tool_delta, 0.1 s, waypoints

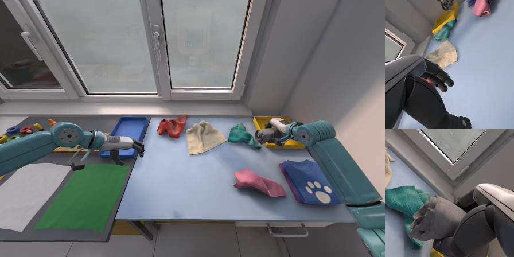R 346 459 446, -1 97 25, -3 -25 97, 25, tips 15 22 124, 21 62 126, 4 62 125. L -244 465 326, 7 100 5, -86 8 -50, 60, tips 15 -9 124, 21 -84 125, 4 -84 125. Base. Head 0 43. Camera 1303, 0 68 73, 100 0 0

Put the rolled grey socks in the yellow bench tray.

R459518507499497512498t500502500i500499499m500499499 L500500500500500501500t500500500i500500500m500500500 B500500500 E497500
